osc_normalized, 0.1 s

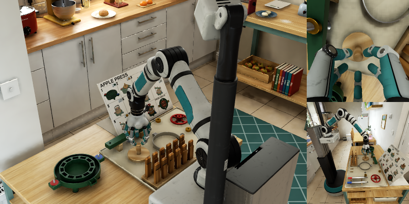R 630 -184 111, 0 0 -100, -80 60 0, 48, tips 0 -32 146, 31 -10 146, 19 26 147, -18 26 147, -30 -10 147. Base. Camera -493 864 1251, 60 -61 -52, -72 -70 0

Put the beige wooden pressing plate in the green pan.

[-0.001, -0.001, -0.086, 0.000, 0.000, 0.000, 0.38, 0.000, 0.000, 0.000, 0.000, 0.000, 0.000, 0.000, 0.000, 0.000, 0.000, 0.000, 0.000, 0.000, 0.000, 0.000, 0.000, 0.000, 0.000]
